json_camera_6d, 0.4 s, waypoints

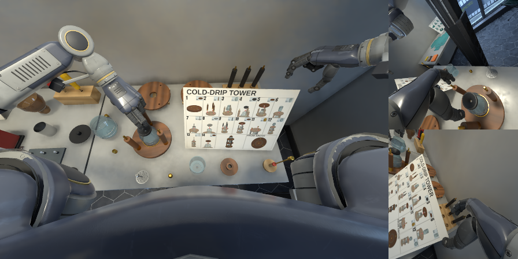R 348 -157 456, -4 37 93, -68 -69 25, 67, tips 15 5 124, 24 88 125, 6 88 126, -10 40 66, -21 39 59. L -210 -42 495, 4 43 90, -74 -60 32, 76, tips 15 -1 124, 24 -93 125, 6 -92 125, -10 -40 66, -21 -39 60. Base. Head -3 66. Camera 664, 0 -41 -91
{"right": {"position": [0.348, -0.157, 0.456], "rotation": [-0.737, 0.617, -0.276, -0.675, -0.693, 0.252], "gripper": 0.067, "thumb": [0.015, 0.005, 0.124], "index": [0.024, 0.088, 0.125], "middle": [0.006, 0.088, 0.126], "ring": [-0.010, 0.040, 0.066], "little": [-0.021, 0.039, 0.059]}, "left": {"position": [-0.210, -0.042, 0.495], "rotation": [-0.675, 0.675, -0.298, -0.736, -0.596, 0.319], "gripper": 0.076, "thumb": [0.015, -0.001, 0.124], "index": [0.024, -0.093, 0.125], "middle": [0.006, -0.092, 0.125], "ring": [-0.010, -0.040, 0.066], "little": [-0.021, -0.039, 0.060]}, "base": [0.000, 0.000, 0.000], "head": [-0.051, 1.150]}

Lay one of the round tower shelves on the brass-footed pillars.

{"right": {"position": [0.348, -0.157, 0.456], "rotation": [-0.737, 0.617, -0.276, -0.675, -0.693, 0.251], "gripper": 0.067, "thumb": [0.015, 0.006, 0.124], "index": [0.024, 0.088, 0.125], "middle": [0.006, 0.088, 0.126], "ring": [-0.010, 0.040, 0.065], "little": [-0.021, 0.039, 0.059]}, "left": {"position": [-0.196, -0.084, 0.441], "rotation": [-0.616, 0.721, -0.317, -0.786, -0.543, 0.295], "gripper": 0.090, "thumb": [0.015, 0.006, 0.124], "index": [0.024, -0.099, 0.125], "middle": [0.006, -0.100, 0.125], "ring": [-0.010, -0.040, 0.066], "little": [-0.021, -0.039, 0.060]}, "base": [0.000, 0.000, 0.000], "head": [-0.050, 1.150]}
